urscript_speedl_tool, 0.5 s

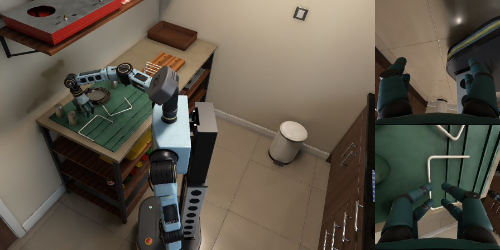R -477 1202 1205, 30 94 -16, 83 -34 -44, 13, tips 19 -15 131, 19 15 131, -19 15 131, -19 -14 131. L 134 1678 536, 31 95 7, -74 19 65, 112, tips 19 66 131, 19 -66 131, -19 -66 131, -19 66 131. Base. Camera 2128, 7 72 69, 100 -10 0

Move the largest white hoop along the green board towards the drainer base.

speedl(in_tool([0.048, -0.001, 0.013, 0.49, 0.07, 0.01]), a=5) # right
rq_move(224) # right
set_thumb([0.000, 0.000, 0.000]) # right
set_index([0.000, 0.000, 0.000]) # right
set_middle([0.000, 0.000, 0.000]) # right
set_ring([0.000, 0.000, 0.000]) # right
speedl(in_tool([0.000, 0.000, 0.000, 0.00, 0.00, 0.00]), a=5) # left
rq_move(0) # left
set_thumb([0.000, 0.000, 0.000]) # left
set_index([0.000, 0.000, 0.000]) # left
set_middle([0.000, 0.000, 0.000]) # left
set_ring([0.000, 0.000, 0.000]) # left
set_base([0.000, 0.000, 0.000])
